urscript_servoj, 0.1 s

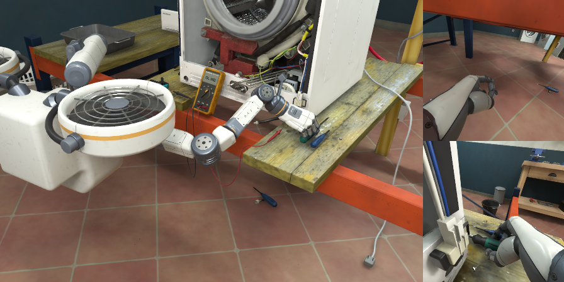R joints -44 86 71 80 39 -79 86, 374 -686 581, 47 -24 -85, -17 -97 18, 12, tips 15 28 124, 15 66 125, 6 43 71, -9 40 63, -21 39 57. L joints -20 53 -45 130 -39 -36 126, 298 71 256, 26 -67 -69, -95 -29 -8, 0, tips 33 -78 94, 28 -110 122, 6 -40 64, -10 -38 59, -22 -38 55. Torso joints 17. Camera -779 -915 1238, 75 39 -53, 47 -88 1
servoj([-0.7716, 1.4945, 1.2326, 1.3992, 0.6774, -1.3845, 1.5030]) # right
rq_move(224) # right
set_thumb([0.015, 0.028, 0.124]) # right
set_index([0.015, 0.066, 0.125]) # right
set_middle([0.006, 0.043, 0.071]) # right
set_ring([-0.009, 0.040, 0.063]) # right
set_little([-0.021, 0.039, 0.057]) # right
servoj([-0.3508, 0.9323, -0.7850, 2.2714, -0.6856, -0.6338, 2.1979]) # left
rq_move(255) # left
set_thumb([0.033, -0.078, 0.094]) # left
set_index([0.028, -0.110, 0.122]) # left
set_middle([0.006, -0.040, 0.064]) # left
set_ring([-0.010, -0.038, 0.059]) # left
set_little([-0.022, -0.038, 0.055]) # left
set_torso([0.017])

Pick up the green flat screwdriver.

servoj([-0.7542, 1.4676, 1.2503, 1.4576, 0.6637, -1.4313, 1.4981]) # right
rq_move(255) # right
set_thumb([0.016, 0.038, 0.121]) # right
set_index([0.017, 0.056, 0.122]) # right
set_middle([0.006, 0.043, 0.069]) # right
set_ring([-0.009, 0.040, 0.060]) # right
set_little([-0.020, 0.040, 0.055]) # right
set_thumb([0.033, -0.078, 0.095]) # left
set_ring([-0.010, -0.037, 0.059]) # left
